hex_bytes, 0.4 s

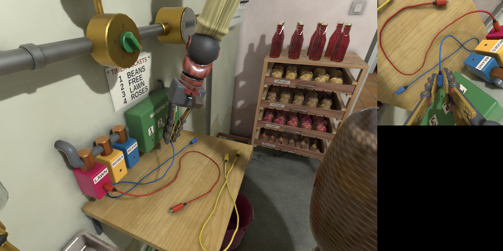R -66 359 537, -36 93 -1, -87 -34 -35, 14. Camera 464, -1 52 86, 100 3 0

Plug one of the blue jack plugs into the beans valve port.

9F29848995B897E3A2FF1
